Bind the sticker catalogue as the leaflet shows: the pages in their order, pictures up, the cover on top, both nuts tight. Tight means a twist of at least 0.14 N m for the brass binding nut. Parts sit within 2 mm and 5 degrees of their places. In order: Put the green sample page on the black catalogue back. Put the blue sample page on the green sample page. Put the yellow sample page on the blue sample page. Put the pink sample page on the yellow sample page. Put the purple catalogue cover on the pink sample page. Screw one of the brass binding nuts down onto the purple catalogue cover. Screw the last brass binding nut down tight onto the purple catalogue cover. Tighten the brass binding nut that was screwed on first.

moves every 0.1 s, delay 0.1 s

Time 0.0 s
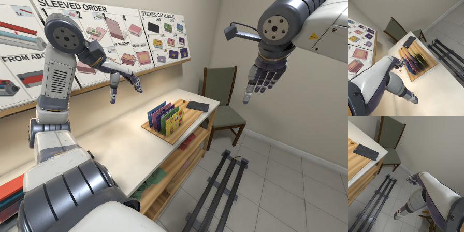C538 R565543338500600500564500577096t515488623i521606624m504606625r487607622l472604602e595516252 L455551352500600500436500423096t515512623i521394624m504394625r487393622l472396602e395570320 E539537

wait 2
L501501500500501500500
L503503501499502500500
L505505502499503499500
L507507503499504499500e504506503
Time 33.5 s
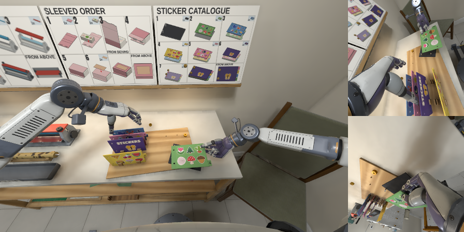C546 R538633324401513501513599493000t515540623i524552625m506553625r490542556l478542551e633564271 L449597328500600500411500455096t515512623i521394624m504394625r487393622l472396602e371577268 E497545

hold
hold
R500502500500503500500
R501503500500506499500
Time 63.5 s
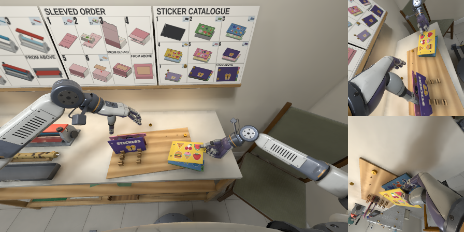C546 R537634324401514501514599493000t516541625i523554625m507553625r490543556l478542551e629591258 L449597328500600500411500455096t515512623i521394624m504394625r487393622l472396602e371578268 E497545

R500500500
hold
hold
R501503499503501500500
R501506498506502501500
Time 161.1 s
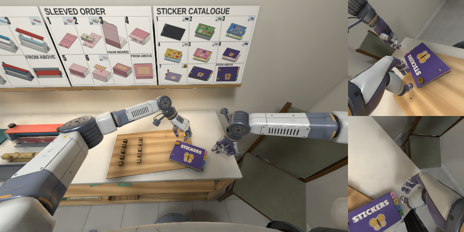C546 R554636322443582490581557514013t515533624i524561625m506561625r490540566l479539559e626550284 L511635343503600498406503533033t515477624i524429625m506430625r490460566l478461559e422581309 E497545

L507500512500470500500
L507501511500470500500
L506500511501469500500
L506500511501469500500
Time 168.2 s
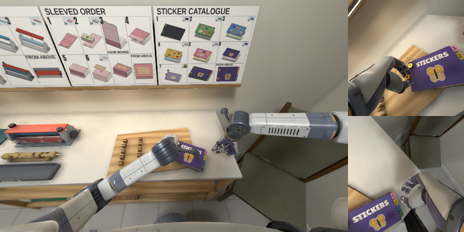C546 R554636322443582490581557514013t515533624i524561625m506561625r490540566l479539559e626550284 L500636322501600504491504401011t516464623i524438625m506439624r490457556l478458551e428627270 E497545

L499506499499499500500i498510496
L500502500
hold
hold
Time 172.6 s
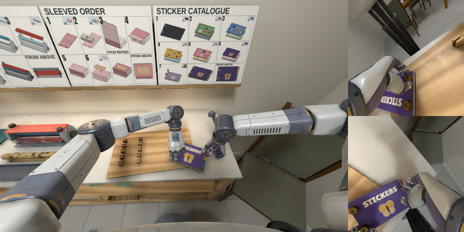C546 R538638318444582490581557514013t515533624i524561625m506561625r490540566l479539559e617550295 L499643321500600496489504599019t516469623i523434625m505435624r490457556l478458551e433586309 E497545

R472505492 L498500499500445500500t499503501i500500501m501499501
R479507494 L498500499500444499500t499503501m501498501r500502506l501501505e447509477
R488508497 L500500499500443499500t499503501i500499500m501498501r500500504l501501505
R496509499 L500499498501444500500r500501503l501501503
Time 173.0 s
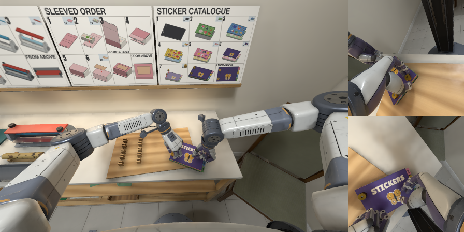C546 R528640315444582490581557514013t515533624i524561625m506561625r490540566l479539559e609553303 L499643321502600497422503563023t515472623i523434626m506434625r490459560l478460554e414590302 E497545

R500508500 L500499498501446499500t500501501r500500502l500500502
R501507500 L501499498501449499500i501499500r500500502l500500502e474518470
R500506500 L502500498500451499500r500500502e490540462
R500505500 L501501498500449500500m500499500r500500502e502548460
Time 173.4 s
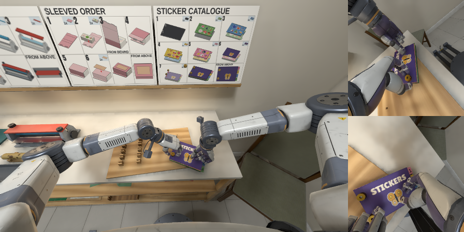C546 R527643316444582490581557514011t515533624i524560625m506559624r490540566l479539559e607555304 L499643320503600500400503491025t515473624i524433625m506433625r490459563l478460558e398593292 E497545

R500505500 L500501500501447500500l501500501
Rm500504502 L501500501502445500500r500500502
Ri500503501m500506502 L502499501501443500500r500501501
Rm500507503 L502499501501443500500r500501501
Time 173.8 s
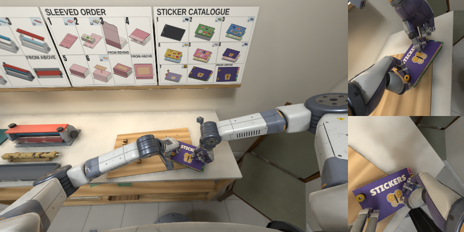C546 R528643316444582491581557514010t515533624i524558625m506557624r490540566l479539559e607555304 L499644320503600502434503425026t515473625i524433625m506433625r490459565l479460559e402611278 E497545

Ri500504501m500508503 L501500501501451501500l500501501
L501501500501464501500
Ri501505501m501509503 L500502501501479501500
Ri501505502m501510504 L500502501
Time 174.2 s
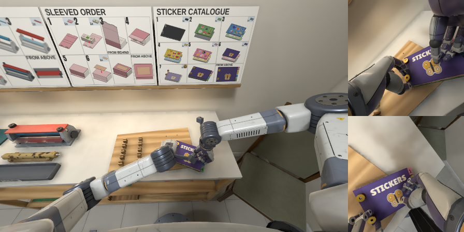C546 R527643316444582491581557514010t515533624i523559625m506557624r490540566l479539559e606555305 L499644320501600504490504401026t515473625i524433625m506432625r490460566l479461560e419624272 E497545

L500501501500498501500
Ri501505502m501511504
Lt500501500
Ri501506501m501511503
hold
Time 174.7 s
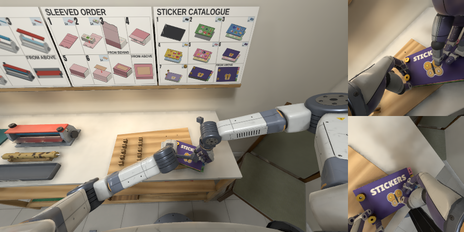C546 R527643316444582491581557514011t515533624i524560625m506559625r490540566l479539559e607555305 L499644320500600504494504400026t515474625i524433625m506432625r490460566l479461560e422625272 E497545

Rm501512503
Ri501506502 L501500502
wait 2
Rm501512503
hold
Lt500494500i500504500m500504500
L500501501500498500500
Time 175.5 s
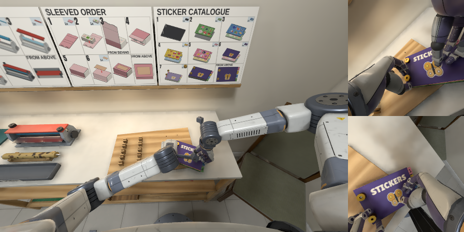C546 R527643316444582491581557514012t515533624i524560625m506560625r490540566l479539559e607555305 L499644321500600504494504400026t515474625i524433625m506433625r490460566l479461560e422625272 E497545

Ri501506501 L500501501500496500500i500504500m500504500
Rm500512503 Lt500496500i500504500m500505500
L500500501t500499499i499500500m501500500
L500500501499502500500t501488496i499504499m500505498r500499498l500499498
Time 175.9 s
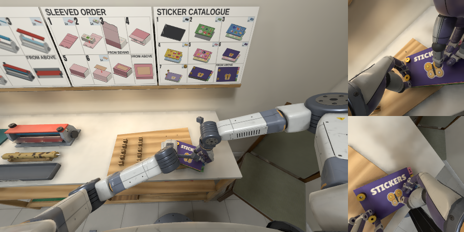C546 R527643316444582491581557514012t515533624i524561625m506560625r490540566l479539559e607555305 L499644321500600504498504400015t515468625i524438625m506438625r490460566l479461560e423626271 E497545

L500501501499505500500t501483494i499506498m500506497r500500497l501500497
Rm501512503 L500501501500510500500i499507498m499507497
L500500502500517500500t502482493i499508497m500508496r500500497l501499497
L500500502500532500500t502480493i498509497m500510496r500500497l501500497e465482509
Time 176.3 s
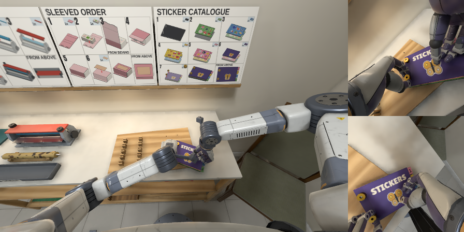C546 R527643316444582491581557514012t515533624i524561625m506560625r490540566l479539559e607555305 L499644321501600504487504401012t516465623i524439625m506438625r490460563l479461557e421625272 E497545

Ri502506502m501512504 L499500502500547500500t501482493m500509496
L499500502500554500500t501479492i498509497m500510496r500500497l500500498
Rm500512504 L499500502499556499500t501477491i498511496m500511495l500500498
L500500502499554499500r500499497l500500498
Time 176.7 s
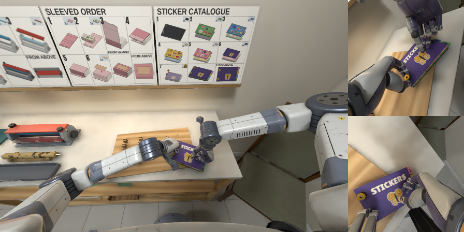C546 R528643316444582491581557514013t515533624i524561626m507561626r490540566l479539559e607555305 L499644321501600503429503430011t516465623i523439625m506438624r490460560l479461554e405614277 E497545

L500500502499552499500t501478491l500499498
Rm500511503 L500500502499551499500t501479491i498510496r500499498
Ri501506501 L500500502499551499500t501480493i499509497m499510496
L501500502499552499500t501481493r499499499l500499499
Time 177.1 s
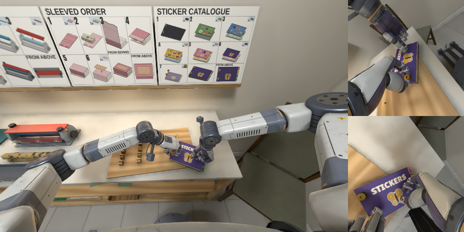C546 R527643316444582491581557514013t515533624i524561626m506561626r490540566l479539559e607555305 L499644321503600500400503497011t516465623i523439625m506438625r490459557l479460552e399600287 E497545

L501500502499555499500
L502500502499556500500t501482493i498508497r499499499l500499499
L502500501500556500500t501483493m500509496r500499499e546487530
L502500501500557500500e549481529
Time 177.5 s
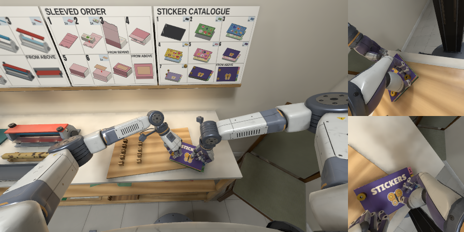C546 R528643316444582491581557514013t515533624i524561625m506561626r490540566l479539559e607555305 L499644321503600497427504569011t516465624i524439625m505438625r490458556l478459551e412595298 E497545

L502500501500556500500t500483494r500499499
Ri500505501m501510502 L502500501499550501500t500482493e547483519
L502500500499542501500t500481493i499509497m501509496e538480516
L501500500500528501500e524481511
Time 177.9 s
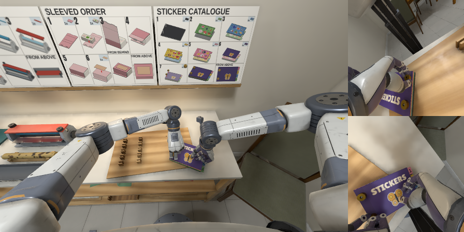C546 R527643316444582491581557514013t515533624i524561625m506561625r490540566l479539559e607555305 L499644322501600495494505600011t516465623i523439624m505439624r490457556l478458551e431588308 E497545

R500506499 L501500500
Rm501511503 L500500500500503501500i498508497
Lt499488496i498504499m500506498r500499500
hold
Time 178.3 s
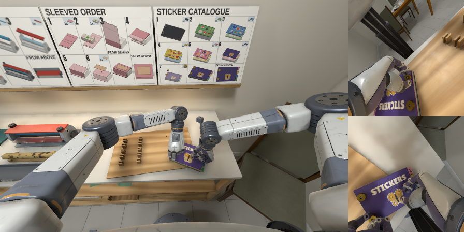C546 R527643316444582491581557514013t515533624i523561625m506561625r490540566l479539559e607555305 L499644322500600496512504599011t516465624i524440624m506438625r490457556l478458551e437583311 E497545

Ri501505502m501511504 Lt499491497i499503499m500504498
L500500500500498500500t500497499i500501499m500502499r500501500
L500501500500497500500t500501500i501499500m500499500
L501501501500496500500t500503500i501497500m500497500
L501500501500494500500t500503500i500496500m500495500
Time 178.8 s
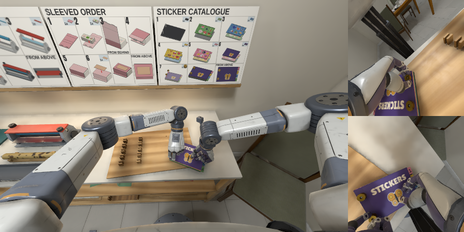C546 R527643316444582491581557514013t515533624i524561626m506561626r490540566l479539559e607555305 L499644321500600496509504599014t515467624i524439624m506438625r490458556l478458551e436583311 E497545

Rm501510503 L500499501500489500500
L499498501500482500500m500499500
L499499501500466500500t500503500m500499500r500501504l500501504
L499500501500452500500t500503500i500499500l500501503e455508487
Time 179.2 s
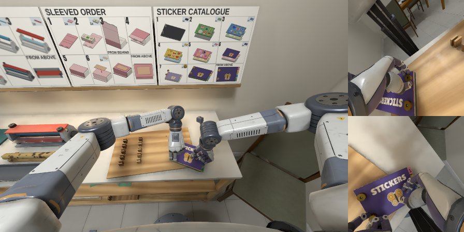C546 R527643316444582491581557514012t515533624i524561626m506561626r490540566l479539559e607555305 L499643321500600496493504600021t515470624i524435624m506433625r490458556l478458551e432585310 E497545

Ri501506501 L499501500500445500500i500498501r500502508l501502506
L499500500500444500500r500501505l500500503
L499500500500443500500t500501501r500501504l500500503
L500500500500444499500r500500502l500500502e455501475
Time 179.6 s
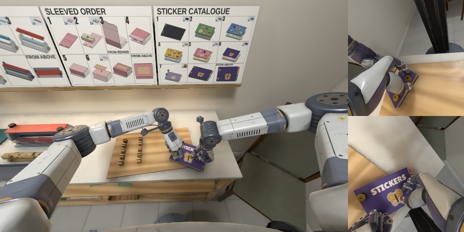C546 R528643316444582491581557514013t515533624i524561625m506561626r490540566l479539559e607555305 L499643321502600497428503569025t515473624i524433625m506433625r490460563l479460556e413588303 E497545

Rm501510502 L500500500501447499500t500501500r500500502
L501500499500451499500e474515473
L502501498500453499500l500500501e489539465
L501501499501451500500e499548463
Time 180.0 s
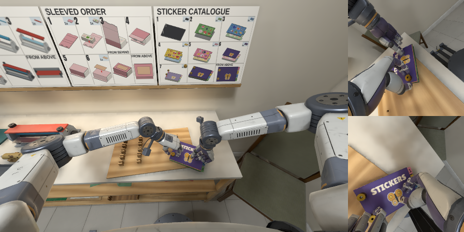C546 R528643316444582491581557514013t515533624i524561625m506561625r490540566l479539559e607555305 L499643321503600499400503500026t515474624i524433625m506433625r490460565l478460558e398590293 E497545

L501501501501449500500
L501500502501447500500
L502500502501445501500l501501501
Rm501510503 L502500501501443501500
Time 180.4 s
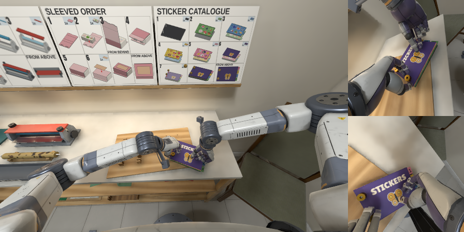C546 R528643316444582491581557514013t515533624i524561625m506561625r490540566l479539559e607555305 L499643321503600501425503433026t515474624i524433625m506433625r490460566l478460559e401608281 E497545

L502500501501449501500
L502502501501463501500
L501503501501478501500
L500502501500490501500
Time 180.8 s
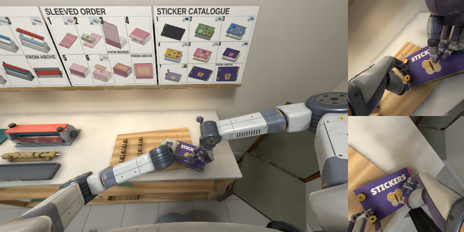C546 R527643316444582491581557514013t515533624i524561625m506561625r490540566l479539559e607555305 L499643321501600503485504401026t515474624i524433625m506433625r490460566l479461560e418621275 E497545

hold
Rm501510504
hold
Lt500496500i500505500m500504500
Ri500505501 L500501501500498501500
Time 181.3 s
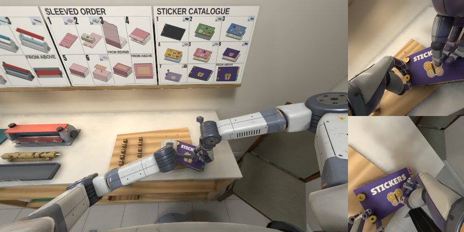C546 R527643316444582491581557514013t515533624i524561625m506561626r490540566l479539559e607555305 L499643321500600504494504400026t515474624i524433625m506433625r490460566l479461560e421623275 E497545

L500502501500497501500i500506500m500504500
Rm500510503 L501502501500498500500t500496500i500504500m500504500
Lm500504500
L500500501500501500500t500497500i499501499m500499500
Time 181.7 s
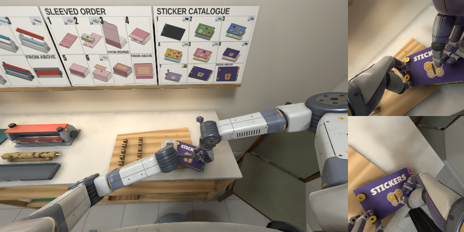C546 R527643316444582491581557514013t515533624i523561625m506560626r490540566l479539559e607555305 L499644321500600504497504400018t515470624i524438626m506437625r490460566l479461560e422623275 E497545

L500501501500504500500t500497499i499503499m500502499
L500501501500509500500t501486495i498509497m500507497r500500498l500499498
Ri501505501 L500500501500516500500t502482494i498511497m499510496r500500497l501500497
L500500501500531500500
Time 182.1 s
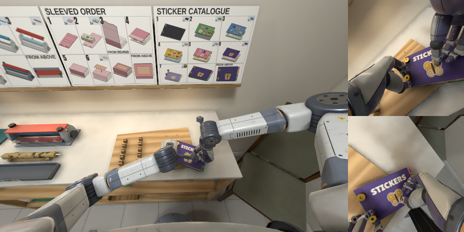C546 R527643316444582491581557514013t515533624i523561625m506560626r490540566l479539559e607555305 L499644321500600504491504401013t515467624i524440625m506438625r490460565l479461559e420623275 E497545

Ri502504501 L499501501500546500500t501484495r500500497l501500497e454470510
Rm501511502 L499501501499554500500r500500497
L499501501499555500500t501483494l500500498
L499501502499553499500t501482493i499510496m500508496r500500497l500500498
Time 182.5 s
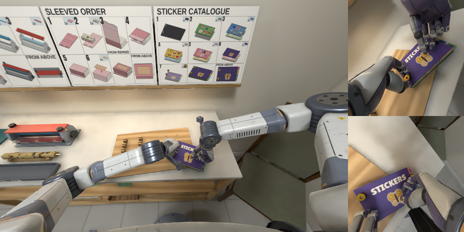C546 R528643316444582491581557514013t515533624i524561625m506561626r490540566l479539559e607555305 L499644321501600503437503423011t516466624i523441625m505439624r490460562l479461556e404612279 E497545

Ri501504502 L499501502499550499500l500500498
L499500503499548499500t500483494m501508497r500499497l500499498
L500500503499548499500i498509497l500499498
Ri500505501 L500500503499549499500
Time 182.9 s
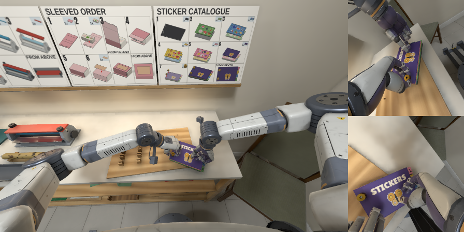C546 R527643316444582491581557514012t515533624i524560626m506560625r490540566l479539559e607555305 L499644321503600501401503485011t516466623i525442625m505439624r491460559l479460553e398597289 E497545

L501500503499553500500t500484494r499499499l500499499
Rm500511503 L501500502499555500500t500485495i498508497l500499499
L502500502499557500500t500486495m499508497r499499499
Rm500511504 L502500502499557500500t500487496r500499499l500499499
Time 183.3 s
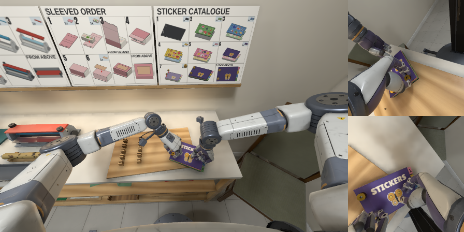C546 R527643316444582491581557514013t515533624i524561625m506561625r490540566l479539559e607555305 L499644321503600499417503556011t515466623i525441625m507439625r490459557l478459552e409593299 E497545

L502500501499557501500i498507498m500507497
L502500501500553501500r500498499
L502500501500545501500e540483515
Rm501510503 L502500501499533501500e530479513
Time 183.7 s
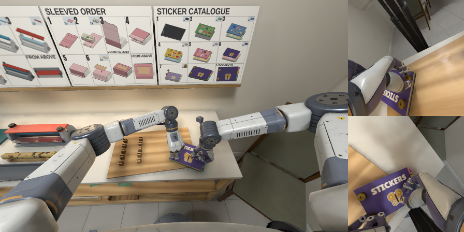C546 R527643316444583491581556514013t515533624i523561625m506561625r490540566l479539559e607555305 L499644321501600497482504598011t516467624i524441625m506439625r490458556l478458551e430589308 E497545

L501500501499517501500t499488496m500506498
Ri501505501 L501500501500505501500
Lt498490497i498506498m500505498
Lt498494498i499504498m500504498
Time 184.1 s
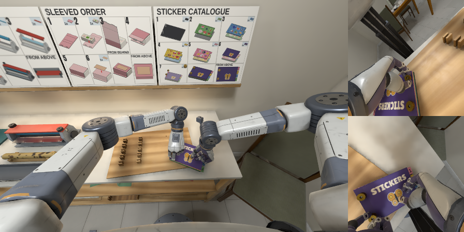C546 R527643316444582491581557514013t515533624i524561625m506561626r490540566l479539559e607555305 L499644322500600496511504599012t516467624i524441625m507439625r490457556l478458551e437584311 E497545

Li499503499m500503499
L501501501500499500500t500497499i500501499m500501499
L501501501500498500500t501500500i500499500m500499500
L501501501500496500500t500502500i500498500m500497500
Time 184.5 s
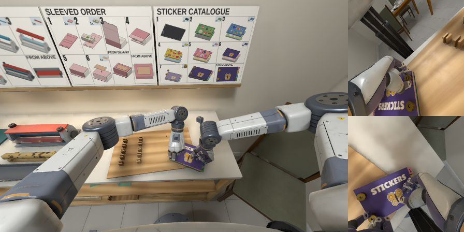C546 R528643316444583491581557514013t515533624i524561625m506561626r490540566l479539559e607555305 L499644322499600496511504599013t515467624i524441625m507438625r490457556l478458551e437584311 E497545

L500500501500495500500t500505500i500496500m500496500
L500499501499491500500t499506500i500492500m500495500r500502504l500502503
L500498501499486500500i499492500m500497500l500501503
L500498501500471500500t500502500i499496500r500502507l501502506e474504494
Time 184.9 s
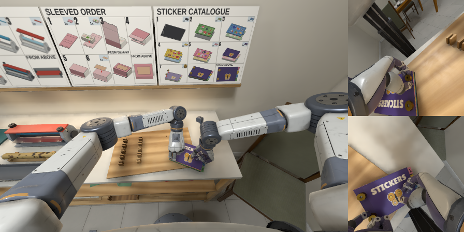C546 R527643316444582491581557514013t515533624i524561625m506561626r490540566l479539559e607555305 L499644322500600496502504600021t515471624i525436625m507434625r490457556l478458551e435584311 E497545

L499499501501455500500i499500500r500500504l500500504
L498501500500446500500r500500504
L498501500500444500500r500500502l500500502e447509478
L499501500500444500500r500500502
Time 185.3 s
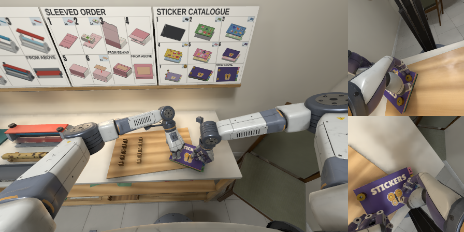C546 R527643316444582491581557514013t515533624i524561625m506561626r490540566l479539559e607555305 L499643321501600497448503585026t515474624i524432625m507433625r490459563l478460557e420588306 E497545

Ri501504501 L500500500500443499500r500500502
L500500499500446499500l501500501
Rm501510503 L501500499500449499500r500501501e472518470
L502500499501450499500r500501501e486538463
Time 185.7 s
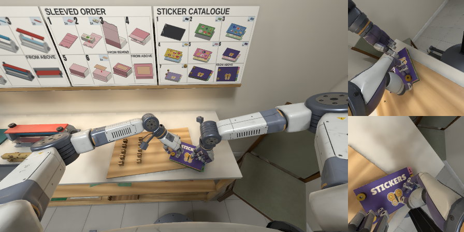C546 R528643316444582491581557514013t515533624i524561625m506561626r490540566l479539559e607555305 L499643321502600499402502522026t515474624i523432625m507433625r490459565l478460558e402589296 E497545

L501501500501451500500l500501501e497543464
L500501500501450500500
Rm500509503 L501501501501447500500
L502500501501444500500
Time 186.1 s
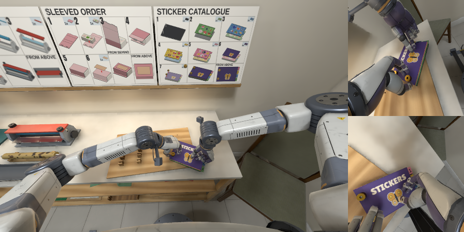C546 R528643316444582491581557514013t515533624i524561625m507561626r490540566l479539559e607555305 L499643321503600501412503453026t515474624i523432625m507433625r490460566l479461559e399604283 E497545

L502500502501443500500
L502500501501447501500
L501502501501460501500
L501503501501475501500
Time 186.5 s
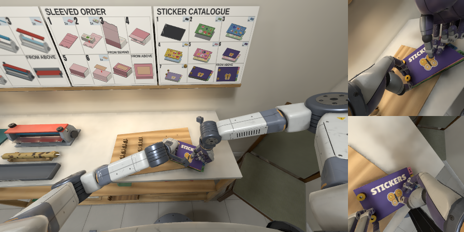C546 R528643316444583491581557514013t515533624i524561625m506560626r490540566l479539559e607555305 L499643321502600503472503404026t515474624i523432625m507433625r490460566l478461559e414620275 E497545

L500503501501488501500
hold
Ri501504502m500510502
hold
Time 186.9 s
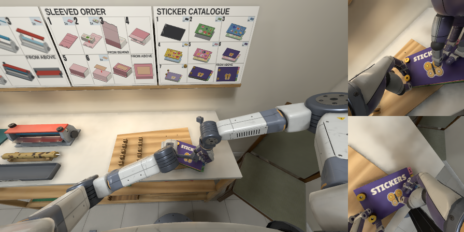C546 R528643316444582491581557514012t515533624i524561625m506560626r490540566l479539559e607555305 L500644321500600504494505400026t515474624i523432625m507433625r490460566l478461559e421624274 E497545

Li500502500m500502500
L500500501499499500500t500497500i500505500m500505500
Rm501510503 L500501500499497500500
Ri501506501 Lt500497501i500505500m500505500
Lt500497501i500504500m500504500
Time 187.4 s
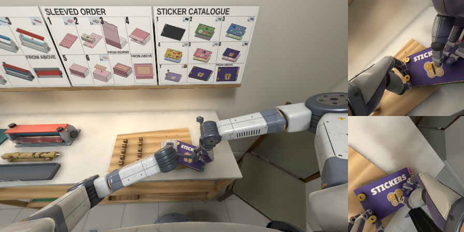C546 R528643316444582491581557514012t515533624i524560626m506560625r490540566l479539559e607555305 L499644321500600504496504400020t515472624i523436625m507437625r490460566l478461559e422624274 E497545

Ri500506501m501511503 L501501500500501500500t500497500m499500500
Ri500506501 L501501500500503500500i500501500m500501500
L500501500500508500500t500493498i499504499m500504498r500500499l501500499
L500501501500514500500t501487496i499508497m500508497r500500497l501500497
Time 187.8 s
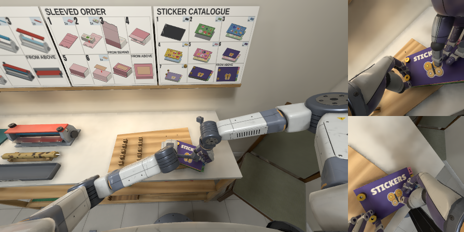C546 R528643316444582491581557514012t515533624i524560626m506560625r490540566l479539559e607555305 L500644321500600504496504400017t515469625i524439626m506437626r490460566l478461559e422624274 E497545

Ri501506501 L500501501499527500500t501482493i498510496m499511495e470484507
L500501501499543500500t501484495m499510496r500500497
L499501501499553500500t501488496i499506498m500508497r500500497l501500497
L499500501499555499500t501484494i499508497m500509496
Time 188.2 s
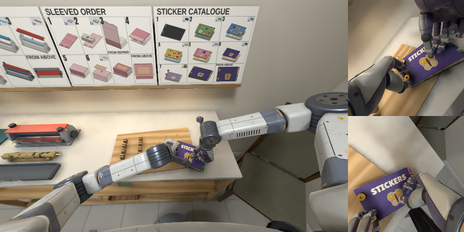C546 R527643316444582491581557514013t515533624i523561625m506561625r490540566l479539559e607555305 L499644321500600503466503406011t516466623i523440625m506439625r490460563l479461557e410617276 E497545

Rm501510503 L499501501499553499500t501481493i499510497m500510496r500500497
L500500502499551499500r500500497l500500498
L500500502499548499500m500511496
Rm500510503 L500500503499548499500i498509497m500510496r500499497l500499498
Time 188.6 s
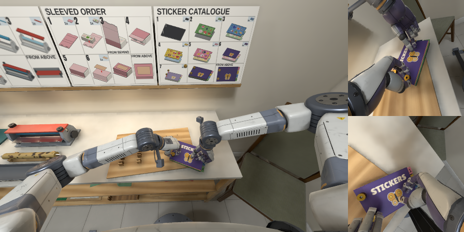C546 R528643316444583491581556514013t515533624i524561625m506561625r490540566l479539559e607555305 L499644321502600501406502465011t516466623i524441625m505439625r490460560l479461554e399602285 E497545

Rm500510504 L500500502499549499500t501483494i498508497
Ri501505501 L501500502499552499500t501484494i498507497m500508496
L501500502499555499500t501486495r499499499l500499499
L502500502499556499500t500486495i498506498m501507497
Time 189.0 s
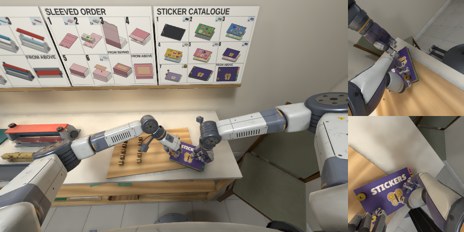C546 R528643316444583491581556514013t515533624i524561625m506561626r490540566l479539559e607555305 L499644321503600499407503535011t516466624i524441625m505439625r490460557l479460552e405595295 E497545

Ri501504502 L502500502499556500500r500499499
L502500501500556500500t500484495i499507498m500508497r500498499l500499499
Rm501510503 L502500501500554501500
L502500501500547501500e542479518
